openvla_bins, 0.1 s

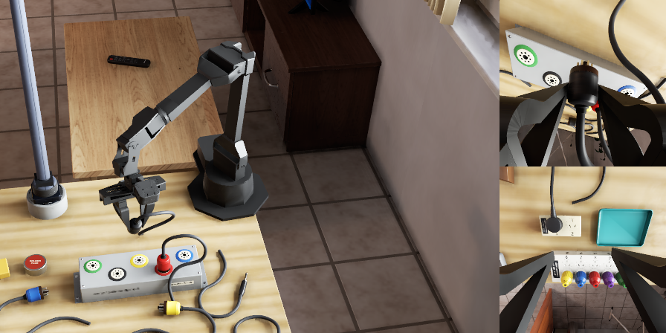R -851 272 1559, -5 76 64, 96 -14 25, 66. L -266 136 1869, 2 91 40, 87 -22 44, 31. Camera 2239, 5 -76 -65

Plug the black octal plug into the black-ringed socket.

128 128 128 128 128 128 255 126 131 123 122 111 103 79
